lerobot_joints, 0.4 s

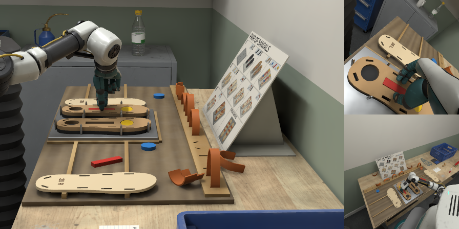R joints -6 49 125 76 -79 -42, 346 -265 63, 0 1 -100, 35 94 1, 26, tips 15 25 124, 24 66 125, 6 67 125, -10 41 63, -22 40 56. Torso joints 444. Base. Camera -150 -1838 525, 40 87 -29, 91 -41 3
{"j1.pos": -6.1, "j2.pos": 48.6, "j3.pos": 124.5, "j4.pos": 76.0, "j5.pos": -78.8, "j6.pos": -42.1, "grip.pos": 28, "thumb_x.pos": 14.6, "thumb_y.pos": 25.0, "thumb_z.pos": 124.4, "index_x.pos": 23.9, "index_y.pos": 66.4, "index_z.pos": 125.4, "middle_x.pos": 6.1, "middle_y.pos": 66.6, "middle_z.pos": 125.2, "ring_x.pos": -9.9, "ring_y.pos": 40.5, "ring_z.pos": 62.8, "little_x.pos": -21.9, "little_y.pos": 40.0, "little_z.pos": 56.5, "t1.pos": 444.1, "forward.pos": 0.0, "left.pos": 0.0, "turn_left.pos": 0.0}

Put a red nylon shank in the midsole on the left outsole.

{"j1.pos": -4.5, "j2.pos": 46.8, "j3.pos": 124.4, "j4.pos": 75.2, "j5.pos": -80.9, "j6.pos": -41.6, "grip.pos": 41, "thumb_x.pos": 16.0, "thumb_y.pos": 13.7, "thumb_z.pos": 123.3, "index_x.pos": 23.9, "index_y.pos": 76.3, "index_z.pos": 125.4, "middle_x.pos": 6.1, "middle_y.pos": 76.6, "middle_z.pos": 125.2, "ring_x.pos": -9.9, "ring_y.pos": 40.7, "ring_z.pos": 65.8, "little_x.pos": -21.6, "little_y.pos": 39.7, "little_z.pos": 58.3, "t1.pos": 444.1, "forward.pos": 0.0, "left.pos": 0.1, "turn_left.pos": 0.0}
